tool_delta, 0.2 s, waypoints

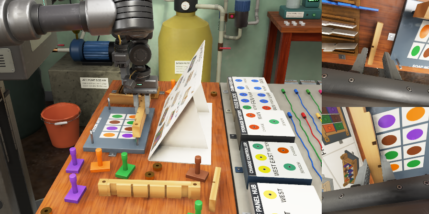R -73 541 1040, 0 100 0, -100 0 10, 23. L -146 516 1253, 1 100 0, -18 0 -98, 34. Base. Camera 624, -1 45 89, 100 2 0

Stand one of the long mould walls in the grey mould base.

R500501505500500501477 L500500500 B500500500
